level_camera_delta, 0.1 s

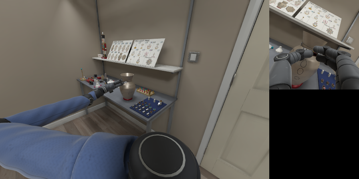R -129 308 933, 65 -14 75, 67 -38 -64, 3, tips 0 -14 159, 15 6 159, -15 17 161. Base. Head -72 22. Camera 1280, 0 39 92, 100 0 0

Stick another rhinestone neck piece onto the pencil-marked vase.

R498508518511501499497t500503498i500500500m500495498 B500500500 E500500
